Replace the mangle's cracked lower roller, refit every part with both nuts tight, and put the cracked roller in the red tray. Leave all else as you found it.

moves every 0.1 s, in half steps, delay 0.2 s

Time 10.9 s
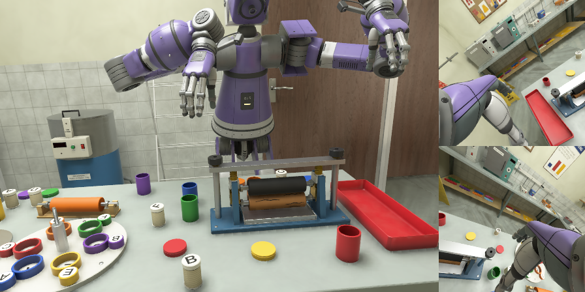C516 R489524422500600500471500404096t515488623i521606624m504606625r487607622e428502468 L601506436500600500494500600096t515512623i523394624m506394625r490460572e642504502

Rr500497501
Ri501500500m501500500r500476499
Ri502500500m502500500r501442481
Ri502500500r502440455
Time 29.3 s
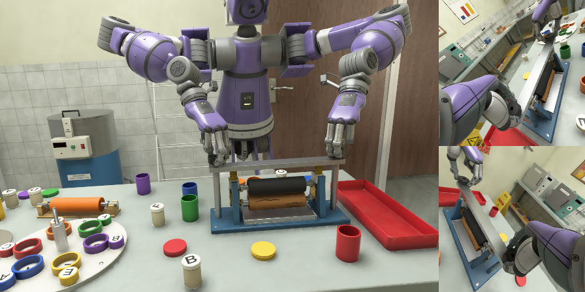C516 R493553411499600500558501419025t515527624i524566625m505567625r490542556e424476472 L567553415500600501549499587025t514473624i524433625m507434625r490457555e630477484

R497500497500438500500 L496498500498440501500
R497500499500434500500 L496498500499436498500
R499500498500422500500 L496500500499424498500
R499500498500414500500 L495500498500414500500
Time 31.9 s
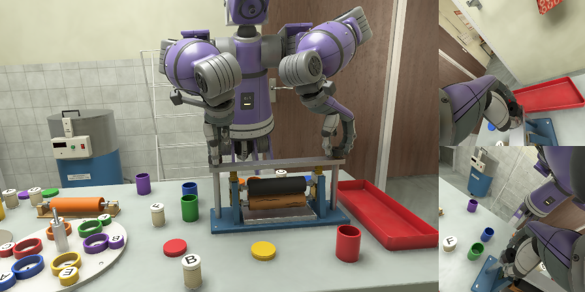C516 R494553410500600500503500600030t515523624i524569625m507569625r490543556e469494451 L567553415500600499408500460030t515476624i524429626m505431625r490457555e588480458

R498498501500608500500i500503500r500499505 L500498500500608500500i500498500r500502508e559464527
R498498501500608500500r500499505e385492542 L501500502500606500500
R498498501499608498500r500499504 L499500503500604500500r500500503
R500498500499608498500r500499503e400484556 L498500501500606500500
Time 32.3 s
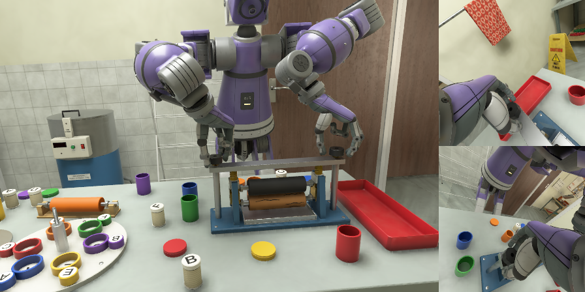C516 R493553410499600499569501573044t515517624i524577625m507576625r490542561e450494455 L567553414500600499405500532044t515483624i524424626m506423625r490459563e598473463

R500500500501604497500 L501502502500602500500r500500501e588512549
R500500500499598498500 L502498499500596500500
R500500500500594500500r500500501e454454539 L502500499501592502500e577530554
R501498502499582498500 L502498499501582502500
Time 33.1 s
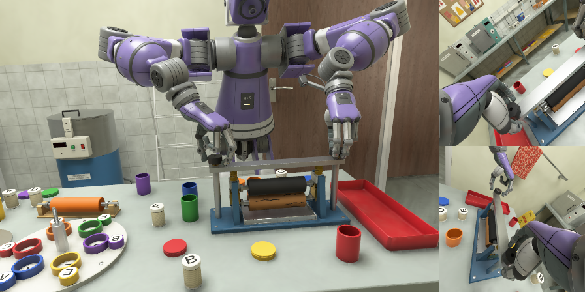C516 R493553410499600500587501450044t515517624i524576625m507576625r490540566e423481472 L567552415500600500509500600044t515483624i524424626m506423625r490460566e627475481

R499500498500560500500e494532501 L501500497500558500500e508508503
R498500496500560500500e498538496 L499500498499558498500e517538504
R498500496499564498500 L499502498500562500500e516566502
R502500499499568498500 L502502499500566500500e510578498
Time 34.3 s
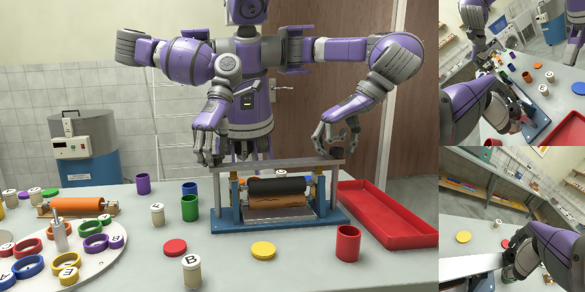C516 R493553410501600500438500422044t515517624i524576625m507576625r490540566e441485459 L567553415500600501597500476044t515483624i524424626m506423625r490460566e618495471

R501500502502606499500e588466478 L499498498498608496500
R502498499500608500500e583464486 L501498497498608496500
R500500500501604502500e570492490 L502500499498606496500
R502496499499592503500e556502494 L502496499498594494500
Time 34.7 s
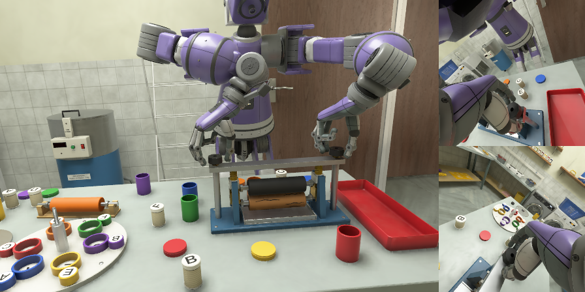C516 R493553411501600501401501489044t515517624i524576625m507576625r490540566e459483453 L566553415499600500552501415044t515483624i524424626m506423625r490460566e595495460

R501502502500572500500 L502498499498574494500e469480494
R500500500500544500500 L501498497498546496500
R500500500500518500500
L502500499499504498500
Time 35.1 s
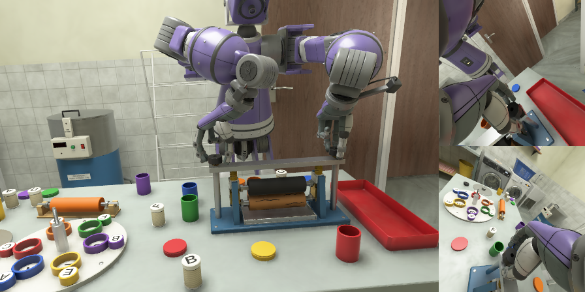C516 R493553410500600500415500553044t515517624i524576625m507576625r490540566e471482451 L567553415500600500489500401044t515483624i524424626m506423625r490460566e583493457

hold
Rt500501500m499499500 Li500501500
Rt500506500i500494500m499493500 Lt500494500i500507500m500506500
R499500498500498500500t500512500i500489500m500488500 Lt500488500i500512500m500511500
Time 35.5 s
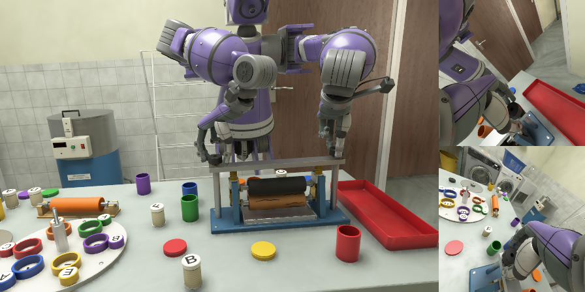C516 R493553410500600500420500560044t515517624i524576625m507576625r490540566e471483451 L567552415501600500480500402044t515483624i524424626m506423625r490460566e583492457

R500500500500496500500t500512500i500488500m500489500 L499500498500498500500t500488500i500511500m500512500
R500500500t500504500i500495500m500494500 Lt500496500m500505500
R500500500500498500500i500499500m500498499 L500500500498498501500i500503499m500500499
R500500500500498500500t501509498i499497499m500495498r500500499 Lt501493498i499506498m500503498r500500499
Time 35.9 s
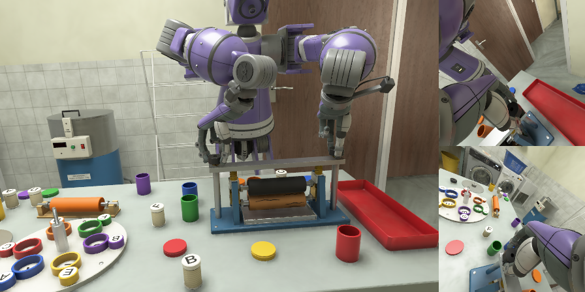C516 R493553410500600500419500559029t515524624i524569625m506568626r490540566e471483451 L567552415501600500480500402029t515476624i524432626m506431625r490460566e582492457

R502500499500484500500t501516496i499494498m500492497r500500497 L502500499500486500500t501485496i498509497m500506498r500500497
R499500498500464500500t501520494i499491497m499490496e493478503 L501500497500464500500t502481495i498511497m500508498
R499500498500438500500t501518495r500500497 L500500500500436500500r500500497
R500498500500414500500t500519495i499491498m500489496r500500497 L500500500500414500500i498512497m499509497r500500497
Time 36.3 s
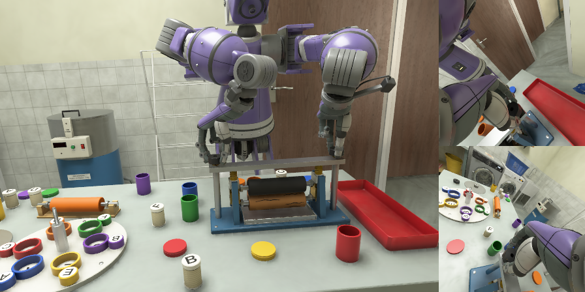C516 R493552410500600500416500554026t516526625i524567625m506567626r490540565e471483451 L567552415501600499485500401026t514474624i524433626m506433625r490460565e583492457

R500498500500398500500 L500500500500398500500e575500518
R500498500500392500500r500500497 L500500500498392501500m500508497r500500497
R500498500500394500500e440460521 L500500500499392503500
R500500500500396500500r500501497 L500500500499394503500r500499497
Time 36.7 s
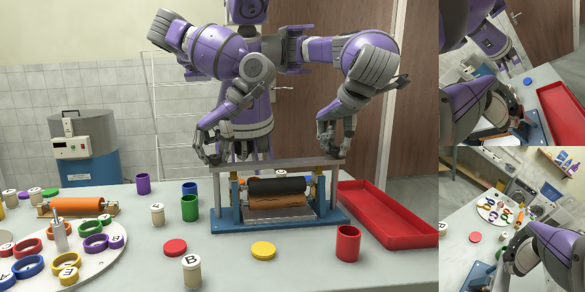C516 R493553410500600500400500499025t515526624i524566625m506566626r490540561e465476453 L567552415501600500542499409025t514473624i524433626m506434625r490460561e592494459

R500500500500394500500 L500500500501392502500e606488559
R500500500500396500500e409506532 L500500500500396500500
R500500500500394500500r500501498e399524539 L500500500498394501500t504482495r500499498
R498500501500396500500 L500500500498394501500
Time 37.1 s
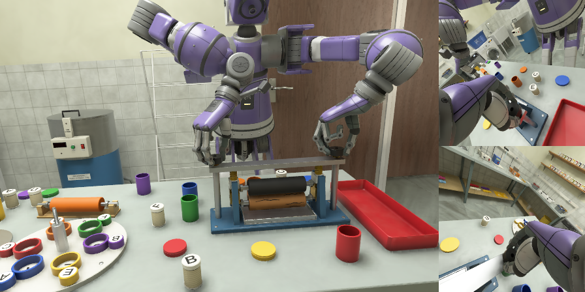C516 R493552410500600500430500429025t515526625i524565625m507566626r490541558e451469457 L567552415501600500594499466025t514474624i524434626m506434625r490459558e615493469

R499500498500406500500 L500500500499404503500e546460548
R499498498500418500500e436526538 L500500500499418503500
R499498498499430498500 L500500500498430501500e510446519
R497500499501432497500 L499500503500432500500
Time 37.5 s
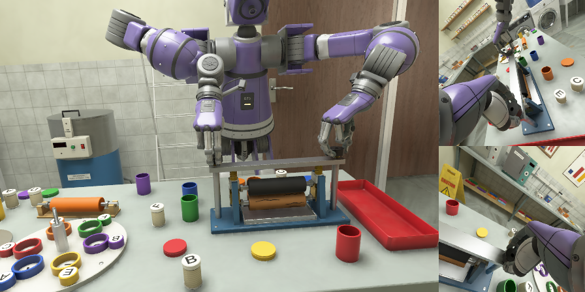C516 R493552410499600500498500400025t515526625i524566625m507566626r490542556e432473466 L567552414501600501592499540025t515474624i524434626m507435625r490458556e629486481

R499500498502438499500 L499500503501436502500e494466502
R498500501500440500500 L499500503501440502500e504500505
R500500500500440500500e492506506 L498500501500440500500e507528501
R499500498500440500500e488534503 L498500501500436500500e501542493
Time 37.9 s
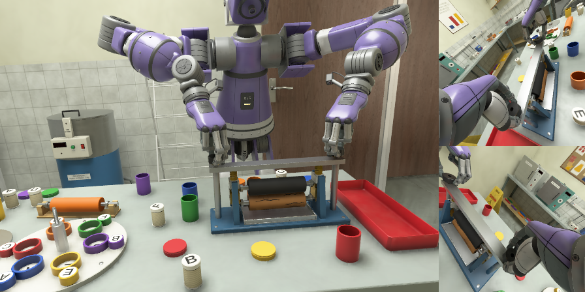C516 R493552410500600501547501412025t515526625i524566625m507566626r490542556e425475471 L567552415500600501561499579025t514474624i524434626m506434625r490458556e630477484

R499498498500440500500 L499500498500438500500
R497498499498438501500 L499500498500436500500
R499500498498430501500 L497500499500430500500
R499500498500418500500 L497500499500418500500t505481495m499507498r500499500
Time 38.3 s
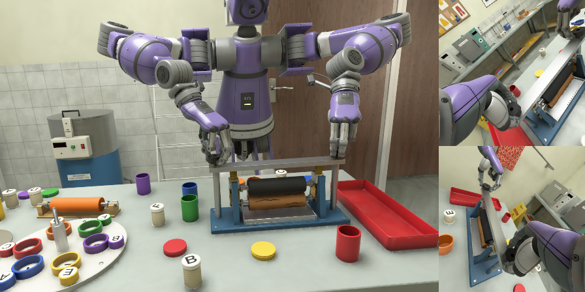C516 R493552410500600500576501435025t516526625i524565625m507566626r490542556e423480472 L567552415499600501527500596025t513474624i524434626m506434625r490458556e630483483

R499498498500408500500 L497500499501410497500e443502448
R499498498500400500500 L499500498501402497500
R500500500500392500500 L499500498502392499500e418498441
R500500500500394500500 L499500498502392499500e414498446
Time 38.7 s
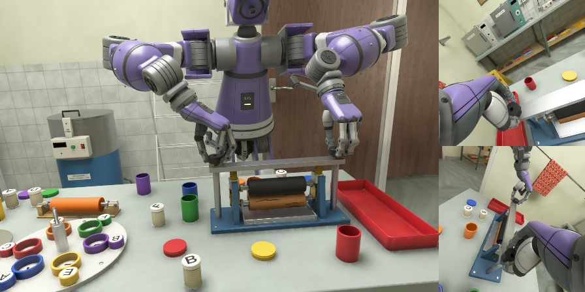C516 R493552410500600500599500483025t516526625i524566625m507566626r490542556e427489467 L567552415498600500474500597025t514474624i524434626m506434625r490457556e623484475

R500500500501392502500t498519494r500501499 L499500498501392497500
R500500500499392503500e617502454 L498500501501392497500e419504458
R500500500499392503500 L498500501502392499500t507481495e415480469
R500500500500390504500 L497500499502390499500e415474475
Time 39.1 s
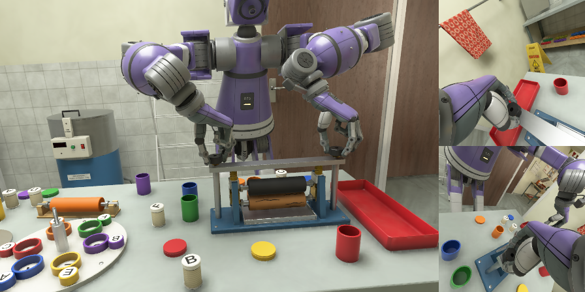C516 R493552410501600499577500564025t516526625i524566625m507566626r490542556e446494456 L567552415499600499410499543025t513474624i524434626m505435625r490457556e606485464

R502500499500400504500 L497500499502400499500e427484481
R502498499500418504500 L497500499502418499500e444498487
R502498499502442504500 L499500498500444500500
R502498499502470504500 L499500498501470502500
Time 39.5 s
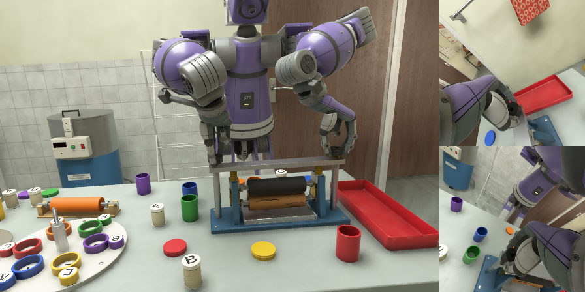C516 R493552410502600499511501599025t515526624i524566625m507566626r490543555e467493451 L567552415500600499405499469025t514474624i524434626m505435625r490457556e590481459

hold
R500498500499498503500
hold
hold
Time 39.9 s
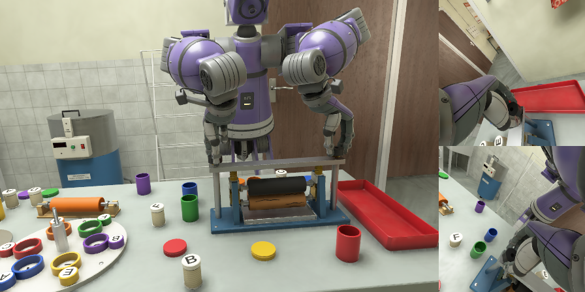C516 R493552410501600500485500599025t515526624i524566625m507566626r490543555e472493450 L567552415500600499417499445025t514474624i524434626m505434625r490457556e586482458

Rt499512497i499495499m500493498 Lt504488497i499508498m500504498
Rt500503500i500499500m500498500 L499500498502502499500t501497500i500502500m500501500
R502500499499502503500t500499500i500501500m500501500 Lt500501500i500499500m500499500
R502500499500506500500t500499500i500501500m500501500 L500500500503506501500t500502500i500499500m500499500
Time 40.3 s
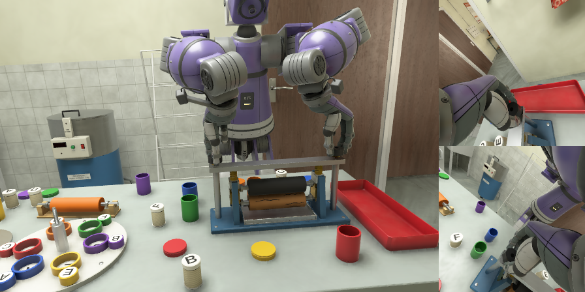C516 R493552410501600500485500599025t515526624i524566625m507566626r490543555e471493450 L567552415500600499417499445025t514474624i524434626m505434625r490457556e586482458

R499500498500522500500t500499500i500502500m500502500 L500500500501524502500t501502500i500498500m500498500
R499500498500546500500t500498500i500502500m500502500 L500500500501546502500t501502500i500498500m500498500
R500500500500572500500t500494500i499507500m500507499r500499503 L498500501502572499500t501506500i500493500m500493500r500501502e526470511
R500502500500594500500t499493499i499510499m499509498r500499505e422500511 L498500501502594499500t500507500i500492500m501490500r500502506
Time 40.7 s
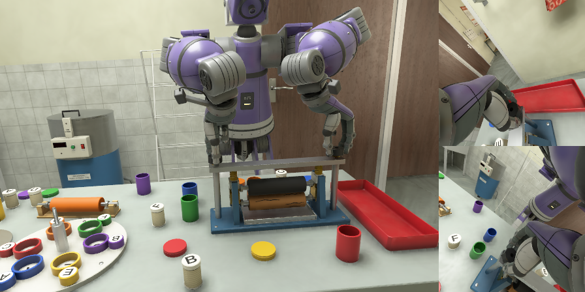C516 R493552410500600500492500600029t516524625i525568626m507569626r490543555e471493451 L567552415500600499412499452029t514476625i524431626m505432625r490457556e587481458

R498500501500604500500i499508500m499507499r500499506 L498500501500604500500t500505500i500494499m501493500r500503507
R498498501500608500500t500498500i500503500m500502500r500499505 L500498500500606500500i500498499m501498500r500502506e557466526
R500498500499608498500i500499500r500499505 L501500502500606500500r500501504
R500500500499606498500r500499504e391490551 L498500501500604500500r500500503
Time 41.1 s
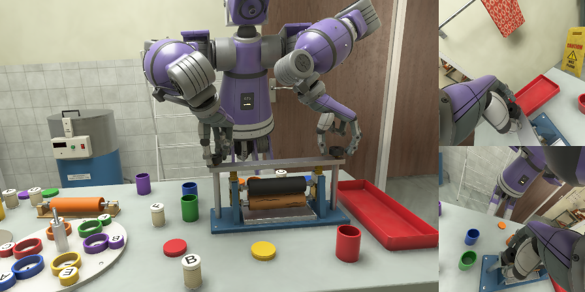C516 R493552410499600499552501585045t515518624i524577625m506577625r490542560e456494453 L567552414500600499401500513044t514482625i524424626m506423625r490459561e595475461

R499500503501606497500r500499503 L499500503503604501500
R499500503499606498500e413476557 L501500502502604499500e588512547
R500500500499598498500 L502500499500596500500
R500500500499592498500e454456539 L502500499499590503500
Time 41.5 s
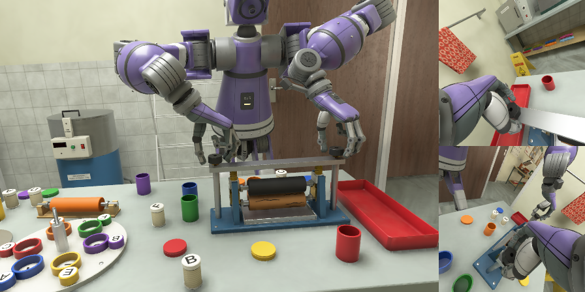C516 R493552410499600500595501532044t515517625i524577625m507577625r490541565e434492463 L567552415500600500432500573044t514483625i524424625m506424625r490460565e610470469

R500500500499580498500 L502500499501578502500e557524543
R501500502499570498500 L502500499500568500500
R501502502500564500500 L504502498500564500500
R501498502500562500500e497476508 L501500497501562502500
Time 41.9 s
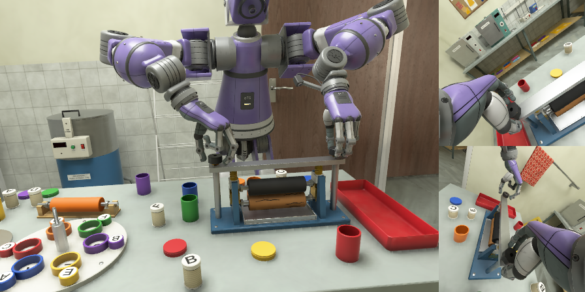C516 R493552410499600500590501457044t515517625i524577625m507577625r490540566e423483471 L566552415500600501501499600044t514483625i524424625m506424625r490460566e625474479

R501500502502562499500e493506505 L502502499501562502500
R499500498500562500500e492532501 L499500498500560500500
R499502498500562500500e499538494 L501500497500560500500e510532504
R498498496497564499500 L499498498500564500500e517566504
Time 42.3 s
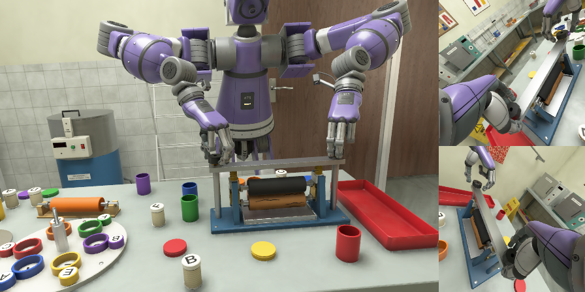C516 R493552411499600501562501422044t515517625i524577625m507577625r490540566e422479473 L567552415500600501546499589044t514483625i524424625m506424625r490460566e629474483

R501500497500570500500 L503502501500570500500e510580498
R502500499500574500500 L501500502498574501500e498574490
R502502499500582500500 L501502502500584500500
R500500500500596500500 L500500500500596500500
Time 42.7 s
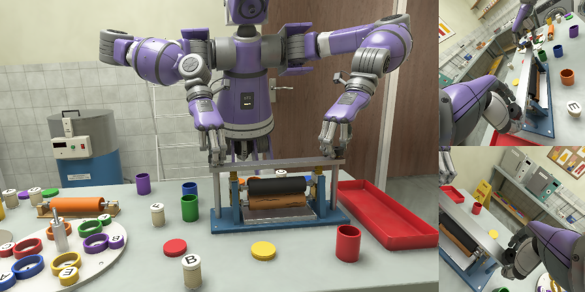C516 R493552410500600500518500402044t515517625i524576625m507577625r490540566e424484470 L567552415501600501582499558044t514483625i524424625m506424625r490460566e631485483

R500500500500604500500e578504449 L497500499500604500500
R500502500501608502500e590494451 L497502499500608500500
R502500499501606502500 L499500498499608498500
R502498499503608501500e587506465 L500498500499610498500e393494437
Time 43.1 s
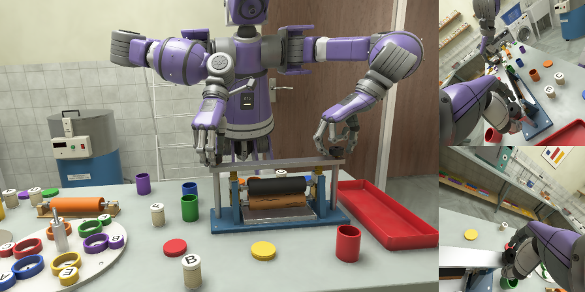C516 R493552410501600500462500408044t515517625i524576625m507577625r490540566e437485461 L567552415500600501600500504044t514483625i524424625m506424625r490460566e622495475

R499504503503604501500e584488473 L500502500499606498500
R501500502501604502500e587464480 L499498498499606498500
R500498500500606500500e581466487 L500500500498606496500
R502498499500606500500e570492490 L500500500498606496500
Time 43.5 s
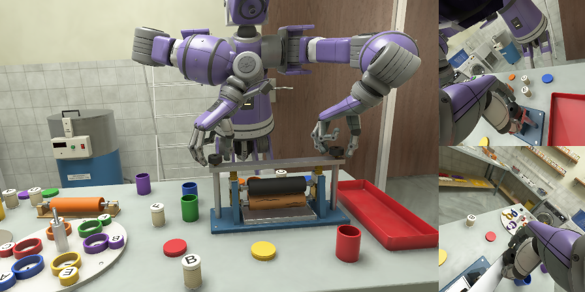C516 R493552410500600501404501471044t515517625i524576625m507577625r490540566e455485453 L567552415499600500566500425044t514483625i524424625m506424625r490460566e601495462

R502498499500590500500e553504492 L501498497498590496500
R500502500500568500500 L501498497498570494500e469482494
R500498500500542500500 L504498498498544494500
hold
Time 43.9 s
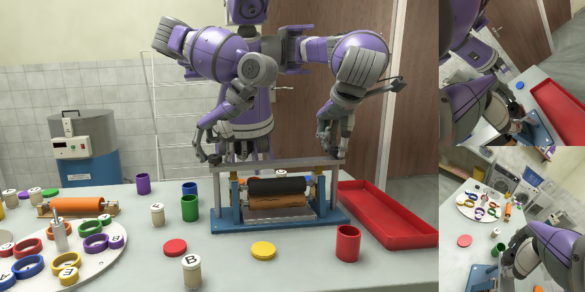C516 R493552410500600500407500537044t515517625i524576625m507577625r490540566e469482451 L566552415498600500507500400044t514483625i524424625m506424625r490460566e585494457

L502500499500504500500
hold
hold
Rt500502500i500499500m500499500 L500500500499498498500t501498500i500501500m500501500
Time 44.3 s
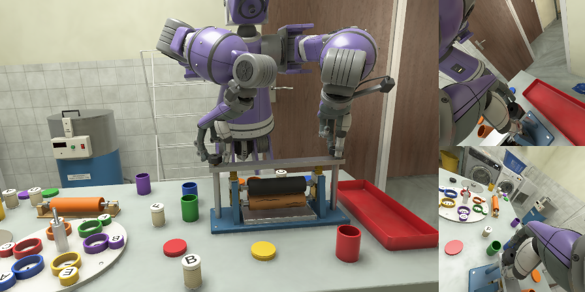C516 R493552411500600500419500559044t515517625i524576625m507577625r490540566e472483451 L567552415500600500480500402044t514483625i524424625m506424625r490460566e583492457

R499500498t500507500i500494500m500493500 Lt501493500i500506500m500507500
R499500498498498501500t500512500i500488500m500488500 L500502500500498500500t500487500i500512500m500512500
Rt500511500i500488500m500489500 L500502500500498500500t500489500i500511500m500511500
Rt500505499i500498500m500498499 L498500501500498500500t500495499i500502500m500502499
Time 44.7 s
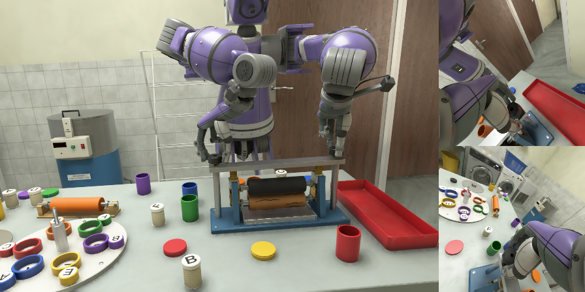C516 R493552410500600500419500559043t515518625i524576625m507576625r490540566e471483451 L567552415500600499481500402043t515482625i524424625m506424625r490460566e583492457

R500500500500496500500t500511497i499498499m499496498r500500498 L498500501500494500500t501489497i499503499m500503498r500499498
R500502500500476500500t501518494i499495497m499493496r500500497 L500502500500476500500t502482495i499506498m500506497r500500497
R498500501500454500500i499493498 L500500500500454500500t501482495i499507498
R498498501500428500500t501518495i499491498m500490497r500500497e475466507 L501500502500428500500t502481494i499509497m499509497r500500497
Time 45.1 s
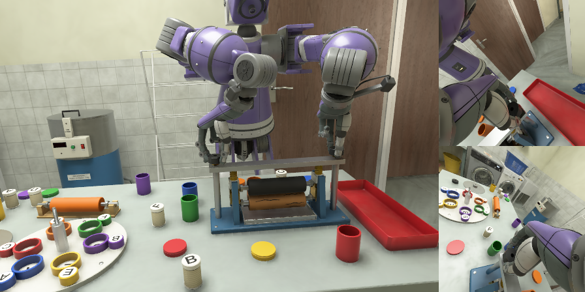C516 R493552410500600500418500557027t516526625i524568625m506568625r490540565e471483451 L567552415500600499483500401027t515474625i524432625m506433625r490460565e583492457

R498498501500406500500t500518495r500500497 L501500502500408500500r500500497e557502511
R498498501500396500500i499492498 L501500502500396500500
R498498501500394500500i499493498m500492497r500500497 L500498500500394500500t503481495r500500497
R498498501500394500500e438466522 L498498501501394502500e610496544
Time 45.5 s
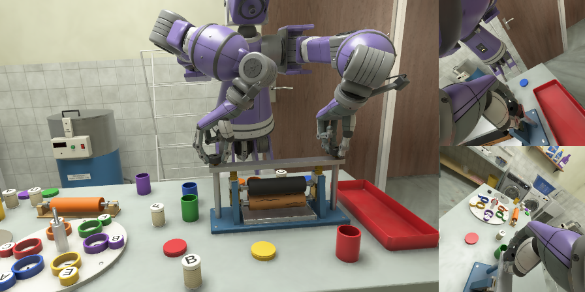C516 R493552410500600500401500511025t516527624i523566625m506567625r490540561e466477452 L567552415501600500532499405025t514473624i524433625m506434625r490460561e589494458

R498498501500396500500 L498498501499394503500
R498500501500396500500r500501498e413494531 L499498503499394503500r500499498
R497498499499394498500 L499498503499394503500
R497500499499394498500e399524543 L498500501498394501500e577472563
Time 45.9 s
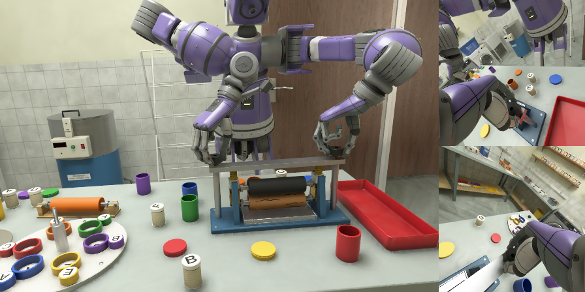C516 R493552410500600500416500446025t516527624i523566625m506567625r490540559e453470456 L567552414501600501584499446024t514473624i524433625m506434625r490460559e611493467

R497498499497394499500r500501499 L498498501498394501500i498509498r500499499
R497498499497408499500 L498498501499408503500e540454542
R497498497500424500500e442520538 L498500501499424503500
R497498497500432500500t499518494r499501499 L498500501501430502500
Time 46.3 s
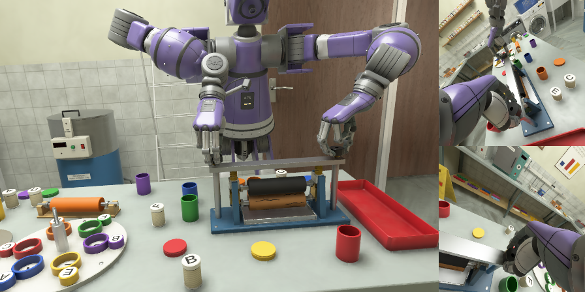C516 R494552411500600501479501402025t516527624i523566625m506567625r490541557e433473465 L567552415502600501597498522024t514473624i524433625m505434625r490459557e628488480

R497500497499434498500 L498500501501434502500
R497500497499436498500 L496500502501436502500e502486504
R498498496500438500500 L496500502500438500500e508520503
R498498496500438500500 L497500499500436500500e506538498
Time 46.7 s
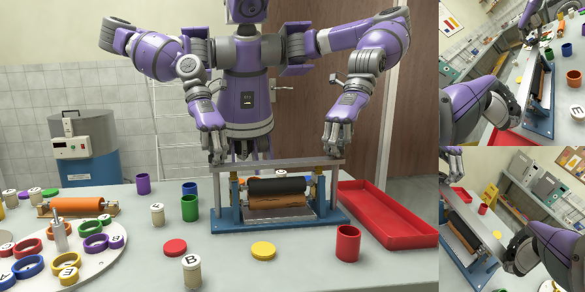C516 R493552411499600501540501408025t516527624i523567625m506567625r489543556e425476471 L567552415500600501566500575024t514473624i523433625m505434625r490458556e630477484

R498498494499438498500e490538502 L499498498500436500500t506481495r500499499e498538490
R498498494499438498500e488566498 L499498498500436500500
R498498496502434499500t498518495e499576492 L497498499499432498500
R498498496502422499500e517572480 L497500499499420498500
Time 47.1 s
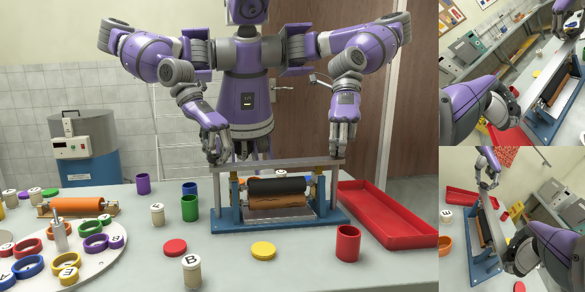C516 R493552411499600500577501436025t516527624i523566625m506567625r489543556e423479472 L567552415499600501527500596024t513473624i523433625m505434625r490458556e631482483

R498498496501408497500 L497500497500406500500
R498498496501396497500 L498498496500396500500
R500498496499396498500 L499498498502394499500e418502439
R500498496500394500500 L499500498502392499500e413498444
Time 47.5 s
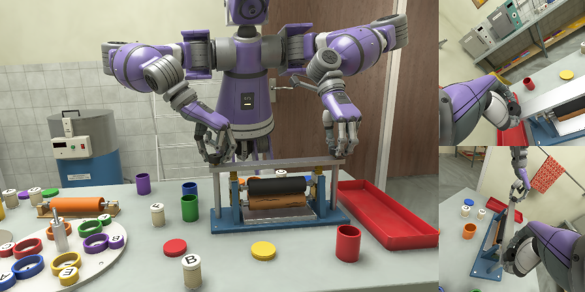C516 R493552411499600500599501488025t516527624i523566625m506567625r489543556e426493468 L567552415499600500469500595025t514473624i523433625m505434625r490457555e623484476

R501498497500392500500 L499498498501390497500
R503498497501392502500e618490450 L499500498501392497500e416508462
R504498498501394502500 L497500499502392499500e413484465
R504498498501394502500 L500500500502392499500e415468473
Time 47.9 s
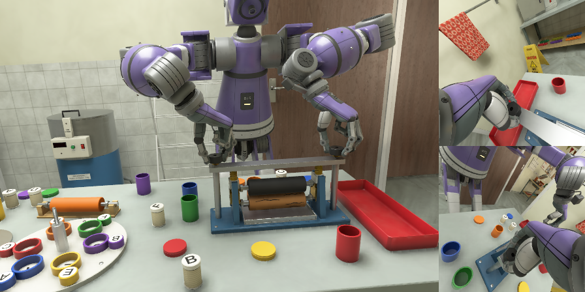C516 R493552410500600499579501561025t515528624i523567625m506568625r489543556e444496457 L567552415499600499411499547025t514473624i523433625m505434625r490457555e607485465

R502498499501398502500 L500498500502398499500e422476479
R503498501501414502500 L499498498502414499500
R503498501501438502500 L500498500502438499500e466512491
R503498501501466502500 L500498500502464499500
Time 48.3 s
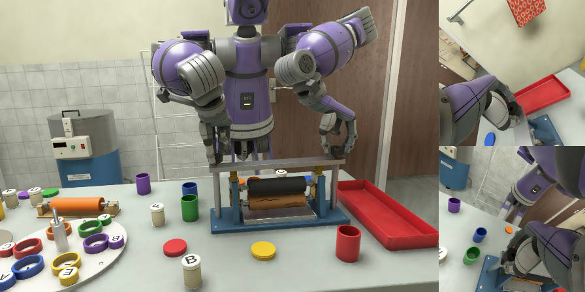C516 R493552410501600499514501599025t515528624i523567625m506568625r489543556e466494451 L567552415500600499404499472024t514473624i523433625m505434625r490457555e591481459

R503498501501488502500
hold
hold
Rt499509498i500496499m500495499 Lt503490498i499505499m500504499
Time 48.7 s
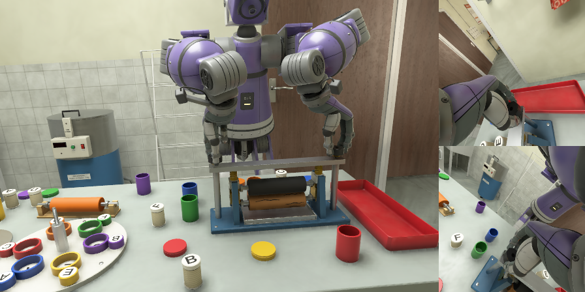C516 R493552410500600500485500599025t515527624i523566625m506568625r489543556e471494450 L567552415501600499416500445024t514473624i523433625m505434625r490457555e586483458

R503498501501502502500t499500500i500499500m500499500 L500500500501500502500t500499500i500500501m500501500
Rt500499500i500501500m500501500 L500500500501502502500t500501500i500499500m500499500
R503500501500506500500t500499500i500502500m500502500 L500500500501506502500t500502500i500499500m500499500
R500500500500524500500t500499500i500503500m500502500e491496499 L500500500502522499500i500498499m500498499
R500500500500546500500t499498500i500503500m500503500 L500500500502544499500t501502500i500497500m500497500
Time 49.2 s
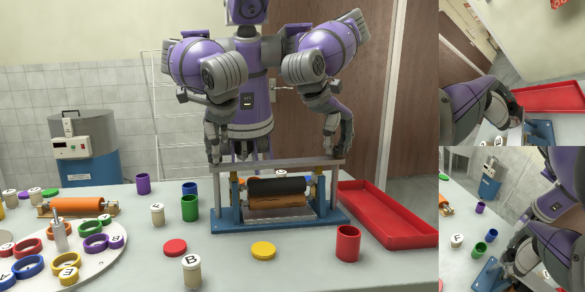C516 R493552410500600500485500599027t515526624i524567625m506568625r489543556e471494450 L567552415500600499416500445027t513474625i523432626m505433625r490457555e586482458

R500500500500574500500t500492500i500507500m500506500r500499504 L499500503502574499500t501508500i500492500m500491500r500502504
R500500500500596500500t500493500r500499505 L499500503500596500500i500494500m501490500r500503506e542460517
R497500499500604500500m500504500r501499505 L500498500500604500500t501505500m501494500r500503507
R498498501499608498500r501499505e384496530 L500498500502606499500m501500500r500501506
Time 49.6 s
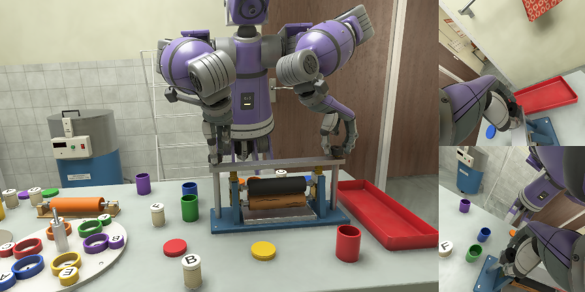C516 R493552410499600500518501598035t515522624i524572625m506572625r489543556e466494451 L567552415500600499403500475035t514477625i523428626m505428625r490457556e590480459

R500500500499606498500r500499505 L499500503502604499500r500500505
R498498501499606498500r500499504e389490550 L501500502501604502500e573478538
R498498501499608498500 L501500502501606502500
R498498501499608498500 L501500502500606500500e587510550
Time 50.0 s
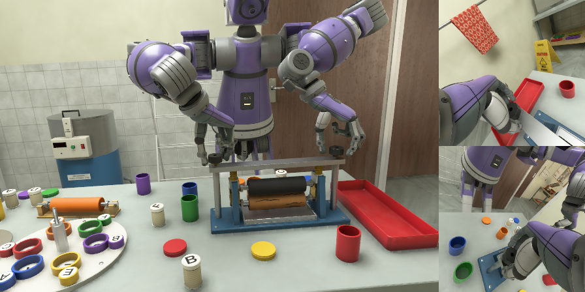C516 R493552410498600500581501558043t515517624i524576625m506576625r490541563e444494457 L567552415500600500413500550044t515483625i523424625m506423625r490460564e602472464

R500500500499602498500r500500501 L500500500500598500500
R502498499499592498500e454456539 L502500499501590502500
R500500500499582498500 L502500499501582502500e558524545
R500498500499574498500 L502500499498572501500
